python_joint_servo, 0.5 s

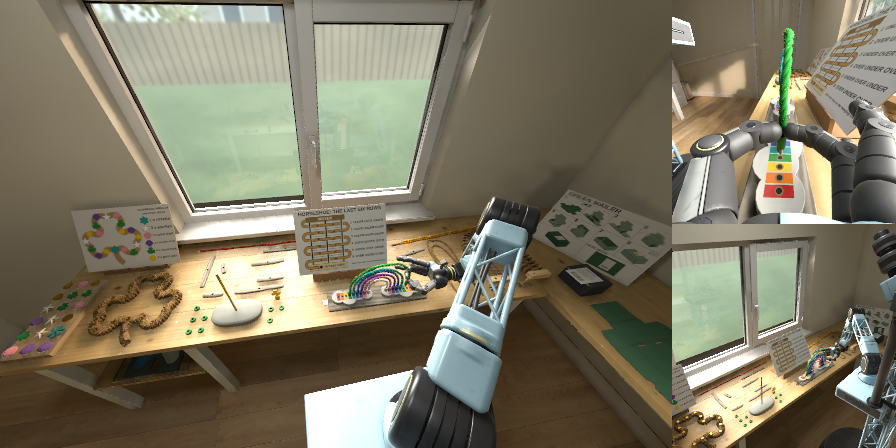R joints 46 69 -1 90 48 103 -76, 542 -226 95, 5 100 -3, 100 -5 0, 1, tips 0 -15 159, 30 93 177, 0 9 162, -30 94 176. Torso joints 504. Base. Camera 23 187 905, 75 -14 -65, -19 -98 0
arm.servo_j([0.803, 1.211, -0.021, 1.566, 0.835, 1.801, -1.320])
arm.gripper.move(0.001)
arm.move_thumb(0.000, -0.015, 0.159)
arm.move_index(0.030, 0.093, 0.177)
arm.move_middle(0.000, 0.009, 0.162)
arm.move_ring(-0.030, 0.094, 0.176)
torso.move(0.504)
base.move(0.000, 0.000, 0.000)

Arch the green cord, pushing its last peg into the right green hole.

arm.servo_j([0.806, 1.230, -0.019, 1.559, 0.840, 1.791, -1.317])
arm.gripper.move(0.000)
arm.move_thumb(0.000, -0.005, 0.153)
arm.move_index(0.030, 0.094, 0.177)
arm.move_middle(0.000, -0.006, 0.152)
